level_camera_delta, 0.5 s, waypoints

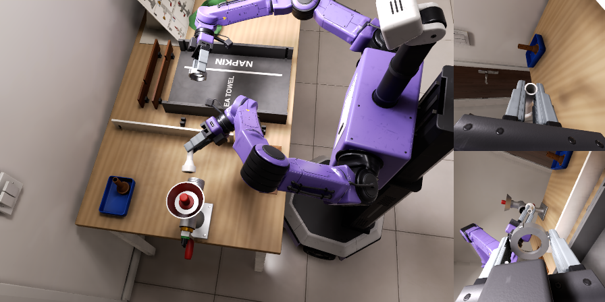R -155 966 749, -14 17 -97, -41 89 22, 64. L -178 1019 495, -83 34 -44, 29 94 17, 17. Base. Camera 1156, -6 90 43, 100 6 0

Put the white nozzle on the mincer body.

R500500500500500500473 L536499472476507495483 B500500500
